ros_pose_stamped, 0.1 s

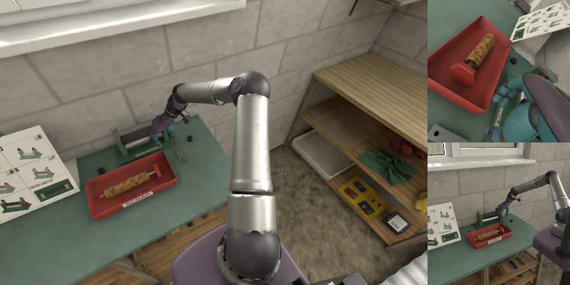R 617 34 109, 1 2 -100, 2 100 2, 37, tips 15 20 124, 24 73 125, 6 73 125, -10 40 66, -21 39 59. Base. Camera 10 117 803, 55 -30 -78, -47 -88 0
pose: {position: {x: 0.6166, y: 0.0343, z: 0.1085}, orientation: {x: 0.008, y: 1.000, z: 0.008, w: 0.005}}
gripper: {position: 0.0374}
thumb: {thumb_x: 0.0149, thumb_y: 0.0204, thumb_z: 0.1245}
index: {index_x: 0.0236, index_y: 0.0729, index_z: 0.1251}
middle: {middle_x: 0.0062, middle_y: 0.0728, middle_z: 0.1250}
ring: {ring_x: -0.0102, ring_y: 0.0405, ring_z: 0.0656}
little: {little_x: -0.0214, little_y: 0.0386, little_z: 0.0593}
base: {forward: 0.0000, left: 0.0000, turn_left: 0.000}

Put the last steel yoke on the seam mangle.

pose: {position: {x: 0.5900, y: -0.0093, z: 0.0865}, orientation: {x: 0.014, y: 1.000, z: 0.008, w: 0.001}}
gripper: {position: 0.0376}
thumb: {thumb_x: 0.0151, thumb_y: 0.0202, thumb_z: 0.1246}
middle: {middle_x: 0.0062, middle_y: 0.0736, middle_z: 0.1249}
ring: {ring_x: -0.0103, ring_y: 0.0403, ring_z: 0.0656}
little: {little_x: -0.0209, little_y: 0.0387, little_z: 0.0592}
